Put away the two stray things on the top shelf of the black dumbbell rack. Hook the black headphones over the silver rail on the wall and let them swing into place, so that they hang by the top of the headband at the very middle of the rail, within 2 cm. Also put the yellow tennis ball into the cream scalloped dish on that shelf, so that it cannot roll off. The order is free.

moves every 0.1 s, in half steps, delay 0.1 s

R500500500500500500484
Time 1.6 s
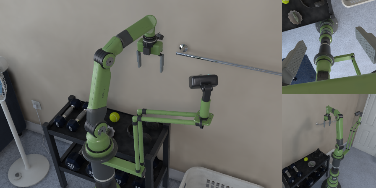C539 R509727577500600500591500460104

R493514509500494500500
R481538523498486501500
R470562536498480501500
R460580545499474503500
R458588550501470502500
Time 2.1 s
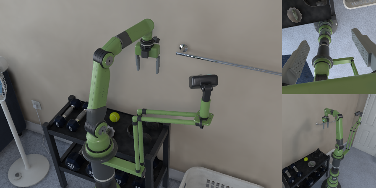C539 R504736582500600499595500469088

R459592552501470502500
R459590552501472502500
R458588550501472502500
R455592549501470502500
R457592548501470502500
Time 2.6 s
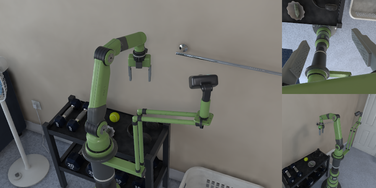C539 R494760595498600498600502495088

R457590548503472501500
R458590550503472501500
R457590548503470501500
R457590548503470501500
R457590546503470501500
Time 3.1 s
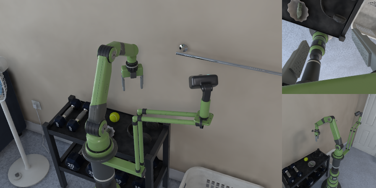C539 R482784608498600499598502522088

R457590548501470502500
R457590548500470500500
R457590548502470499500
R455590549503468501500
R455590549503468501500
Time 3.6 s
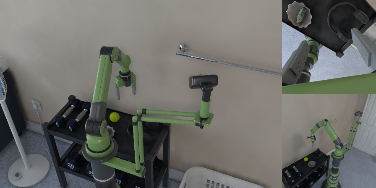C539 R471807620498600499588502547088

R457590546503470501500
R457592546504470500500
R455592547504470500500
R455590547503470501500
R455590547503470501500
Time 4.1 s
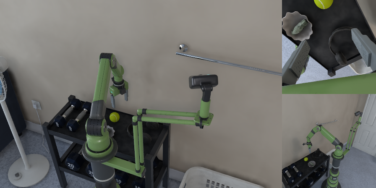C539 R460831632498600500572502569088

R454590545504470500500
R458584539504474500500
R467576531504476500500
R481552521503484501500
R493524509
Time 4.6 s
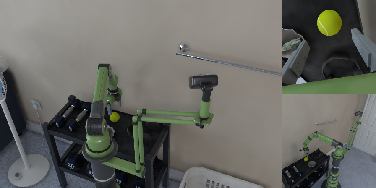C539 R450853642497600501553500585088

R499504503
hold
hold
R499528503
R497556503500498500500
R494574502
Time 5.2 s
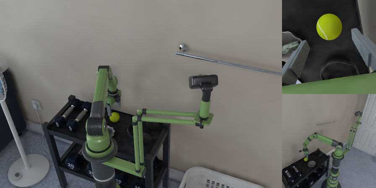C539 R449856643497600502552500585088

R495572504
R497554503
R499530503502500499468
R499512503
hold
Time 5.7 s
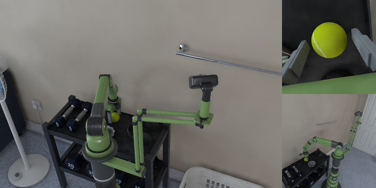C539 R448871643497600502552500586088

R500502500
hold
hold
hold
hold
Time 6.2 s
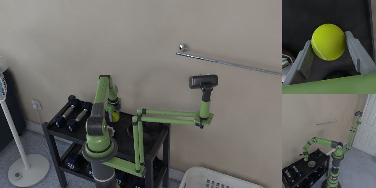C539 R448871643497600502552500586060

hold
hold
R498476494499500498500
R491454484496498495500
R478446462494496490500
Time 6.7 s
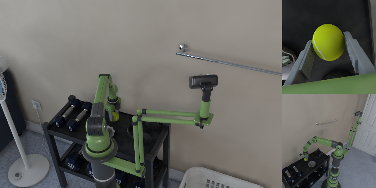C539 R448868643498600502551499586057

R463454437490494487500
R454466422490492487500
R454478415490492487500
R455488413493494488500
R456496415495494489500
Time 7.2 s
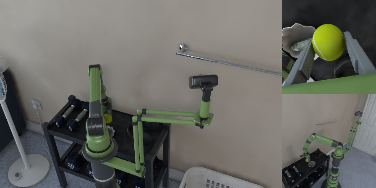C539 R438859625509599495546500589057

R462502425496494491500
R469506437495496493500
R483504464
hold
R499500498500500500500
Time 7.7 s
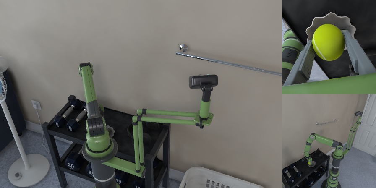C539 R431860610515599493543500590057

hold
hold
hold
R501518502
R502536504
R502532504
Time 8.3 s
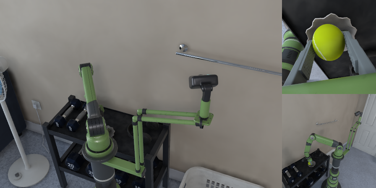C539 R431862610515599492543500590057

R499516503500500500516
R500506500
R500506500
hold
hold
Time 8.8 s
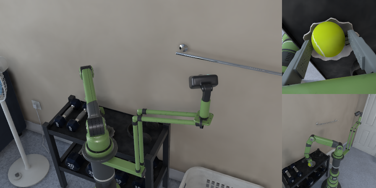C539 R431866611516598492543500590073

hold
hold
hold
hold
hold
